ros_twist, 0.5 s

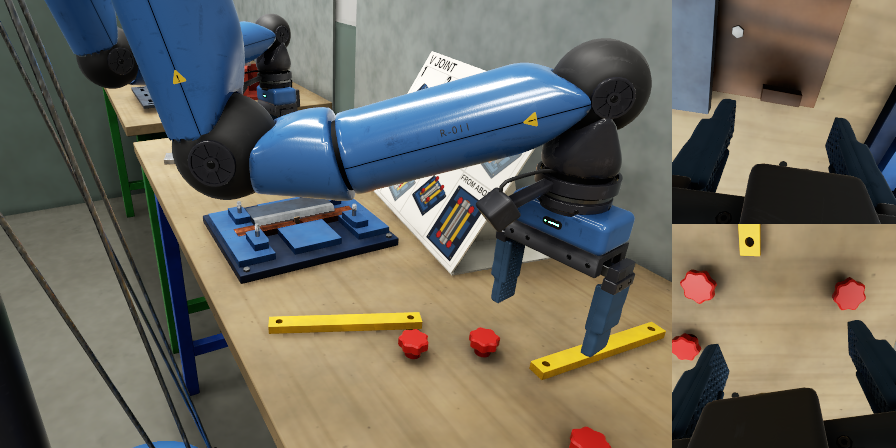R 374 -483 981, 0 0 -100, 0 -100 0, 94. L 492 237 930, -1 -9 -100, -12 -99 9, 72. Base. Camera -58 -713 1303, 53 72 -45, 81 -59 1

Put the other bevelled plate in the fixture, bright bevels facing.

right_twist: {linear: {x: 0.000, y: 0.000, z: 0.000}, angular: {x: 0.00, y: 0.00, z: 0.00}}
right_gripper: {position: 0.094}
left_twist: {linear: {x: 0.121, y: 0.242, z: -0.023}, angular: {x: 0.12, y: -0.01, z: 0.07}}
left_gripper: {position: 0.072}
cmd_vel: {linear: {x: 0.000, y: 0.000}, angular: {z: 0.000}}
